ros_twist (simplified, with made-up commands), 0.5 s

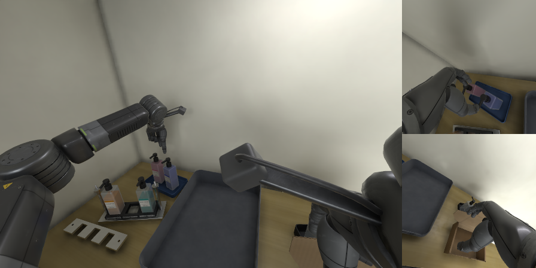R 335 -37 1058, 0 1 -100, 99 -13 0, 75, tips 15 2 125, 24 91 125, 6 91 126, -10 40 66, -21 39 60. L 631 467 986, 0 -1 -100, -69 -72 1, 57, tips 15 -10 125, 23 -82 126, 6 -83 126, -10 -40 66, -21 -39 60. Base. Head 25 14. Camera 170 42 1293, 82 41 -40, 42 -90 -7

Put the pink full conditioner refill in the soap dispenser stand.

right_twist: {linear: {x: 0.000, y: 0.000, z: 0.000}, angular: {x: 0.00, y: 0.00, z: 0.00}}
right_gripper: {position: 0.075}
right_thumb: {thumb_x: 0.000, thumb_y: 0.000, thumb_z: 0.000}
right_index: {index_x: 0.000, index_y: 0.000, index_z: 0.000}
right_middle: {middle_x: 0.000, middle_y: 0.000, middle_z: 0.000}
right_ring: {ring_x: 0.000, ring_y: 0.000, ring_z: 0.000}
right_little: {little_x: 0.000, little_y: 0.000, little_z: 0.000}
left_twist: {linear: {x: 0.028, y: 0.140, z: -0.025}, angular: {x: 0.00, y: 0.01, z: 0.46}}
left_gripper: {position: 0.057}
left_thumb: {thumb_x: 0.000, thumb_y: 0.000, thumb_z: 0.000}
left_index: {index_x: 0.000, index_y: 0.000, index_z: 0.000}
left_middle: {middle_x: 0.000, middle_y: 0.000, middle_z: 0.000}
left_ring: {ring_x: 0.000, ring_y: 0.000, ring_z: 0.000}
left_little: {little_x: 0.000, little_y: 0.000, little_z: 0.000}
cmd_vel: {linear: {x: 0.000, y: 0.000}, angular: {z: 0.000}}
head: {pan: 0.00, tilt: 0.00}
